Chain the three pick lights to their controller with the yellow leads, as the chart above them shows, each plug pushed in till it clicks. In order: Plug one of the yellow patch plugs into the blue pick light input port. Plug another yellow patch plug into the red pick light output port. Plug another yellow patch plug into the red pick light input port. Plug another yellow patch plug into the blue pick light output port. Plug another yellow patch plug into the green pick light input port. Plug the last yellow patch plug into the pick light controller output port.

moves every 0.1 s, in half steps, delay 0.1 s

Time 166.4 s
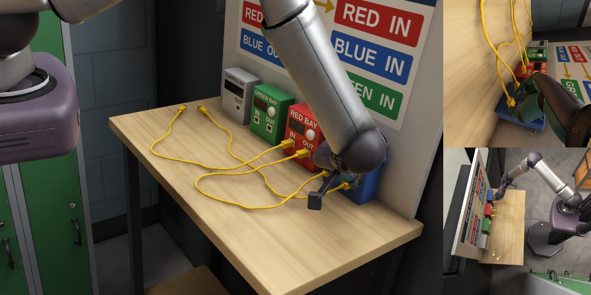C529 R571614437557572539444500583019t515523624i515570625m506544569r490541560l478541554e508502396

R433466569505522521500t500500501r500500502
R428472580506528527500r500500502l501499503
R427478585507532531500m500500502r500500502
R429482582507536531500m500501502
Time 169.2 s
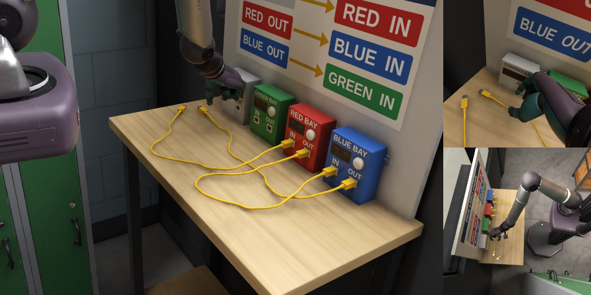C529 R505609522483592534583495555019t515523625i515570625m507543574r490540566l479539559e484485448

R463528569
R474530550
R489522528
R495512512500500500500
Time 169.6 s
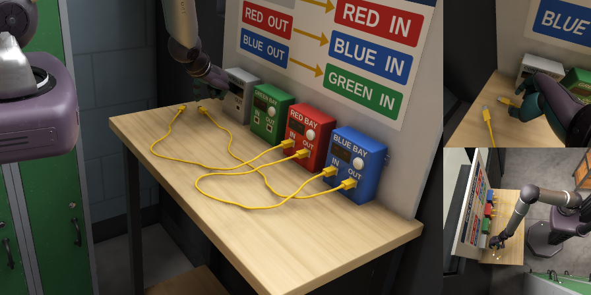C529 R498614535479590537588500548019t515523625i515570625m507543574r490540566l479539559e477491460

hold
hold
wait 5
R499506501
R499516507
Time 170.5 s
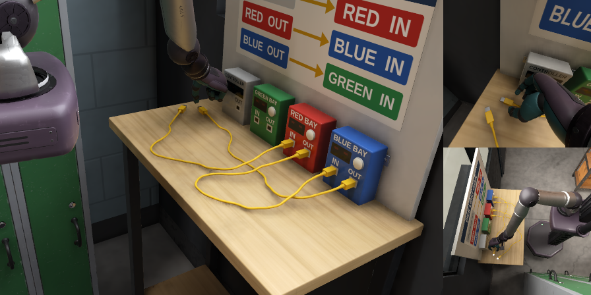C529 R497616537479590537588500548019t515523625i515570625m507543574r490540566l479539559e476492462

R499528513
R499534513t500502499i500501500
R500534508t500506499i500496500r500500499
R500530506500502500500t500505500i500496500r500501500
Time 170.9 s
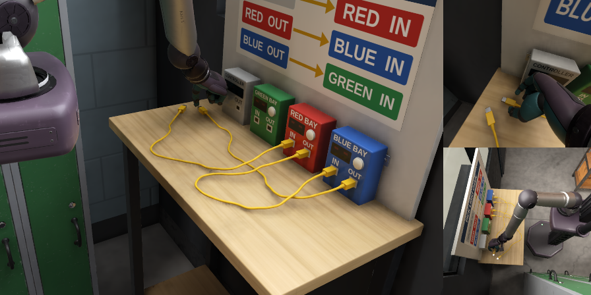C529 R497620539479590537588500548018t515524624i515570625m507543574r490540566l479539559e477496464

R499524501i500496500r500501500
R497518500t500503500i500496500r500500501
R499512499t500504500i500496500
Rt500504500i500496500
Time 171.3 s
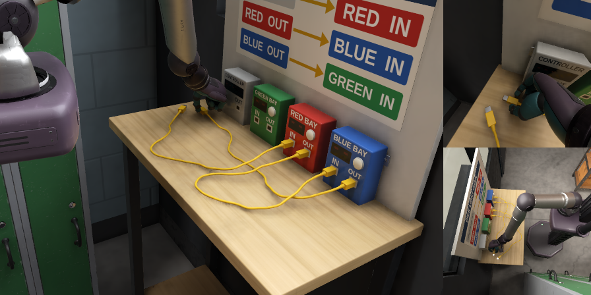C529 R497625540479591537588501547011t515529624i515566625m507543574r490541566l479539559e477501466

Rt499504500i500496500
Rt499504500i500496500
Rt500499500
Rt501511497i502490497m500500499r500500498l500500499
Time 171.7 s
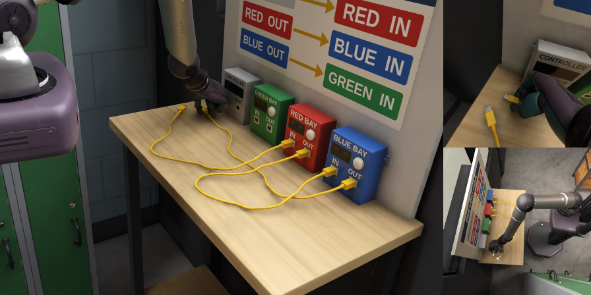C529 R497626540480591537588500547005t515533625i515562626m507543574r490540567l479539559e478501466

Rt503522491i504479491m500500497r500500497l500500497
Rt504531486i506472486r500500497l501500497
R498488496i505473487m500500497r500500497l501501497
R498470493i505472487m500500497r500500497
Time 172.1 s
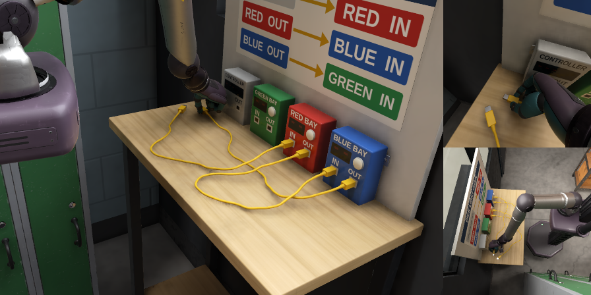C529 R498626540480591537588500547002t515535624i516559625m507544571r490540563l479539557e478501466

R499454489500508500500m500500497r500500497l500500498
R502444483500518500500m500500497r500500497l500500498
R500442476500528500500
R501444469500538500500i505471486m500500497r500501497l500501498
